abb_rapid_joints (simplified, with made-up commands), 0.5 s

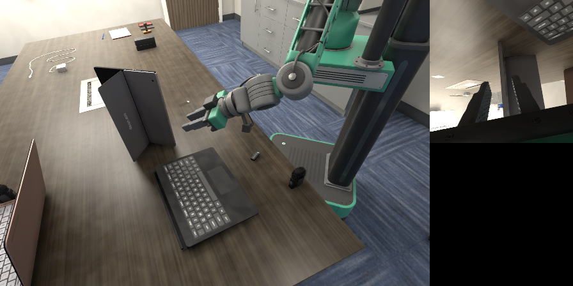R joints -81 48 24 68 58 12 42, 424 516 127, 85 4 -53, -13 98 -13, 36. Torso joints 535. Camera 108 988 570, 32 -64 -70, -92 -38 -7
MoveAbsJ [-81.4,48.5,24.0,67.6,58.2,12.0,41.6], v10, fine, tool0;
g_MoveTo 35.7;
Set_torso [534.6];

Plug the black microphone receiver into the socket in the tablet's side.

MoveAbsJ [-79.9,43.4,20.7,70.1,37.8,35.8,26.2], v300, fine, tool0;
